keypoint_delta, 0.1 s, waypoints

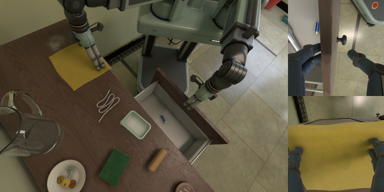R -166 520 382, 0 100 -1, 66 0 -75, 126, tips 0 -75 145, 12 75 146, -12 74 146. L 305 573 207, -7 100 -6, 75 9 65, 45, tips 0 32 145, 12 -30 147, -12 -31 147. Camera 759, 13 92 36, 99 -14 0

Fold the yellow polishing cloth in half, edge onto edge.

R501502502502501499501499498t500500500i500499500m500499500 L500500500497499496504500502t500500500i500503500m500503499
